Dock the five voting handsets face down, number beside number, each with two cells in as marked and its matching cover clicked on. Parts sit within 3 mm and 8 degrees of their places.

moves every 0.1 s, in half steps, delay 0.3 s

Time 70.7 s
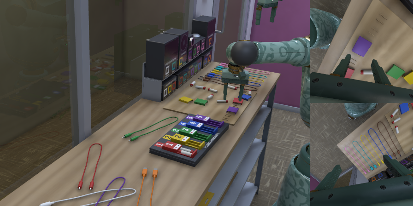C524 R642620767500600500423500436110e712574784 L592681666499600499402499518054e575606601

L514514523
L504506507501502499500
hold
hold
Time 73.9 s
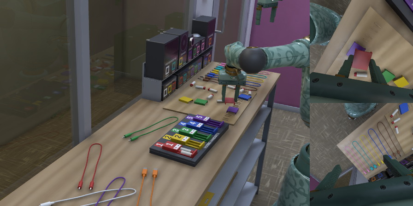C524 R642620767500600499423500436110e712574784 L581680648500600505400500498041e589612574

L432500373503460503500e586534442
L432502373503458503500e572530459
L432502370503458503500e559524472
L431500371501458504500e544520482
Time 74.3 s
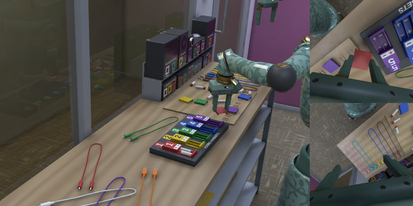C524 R642620767500600499423500436110e712574784 L567680622497600509405500469041e609620556

L431498371501458504500e528512489
L431500371501458504500e517510494
L430500370501458504500e503506500
L428500371501458504500e489502506
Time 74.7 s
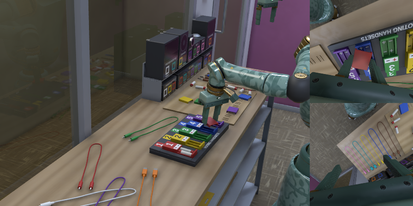C524 R642620767500600500423500436110e712574784 L552680592493599511421501439041e619624552

L432498375500460506500e476498510
L437500385500462506500e470492513
L452502412499472504500e470490513
L468504442499482504500e479492510
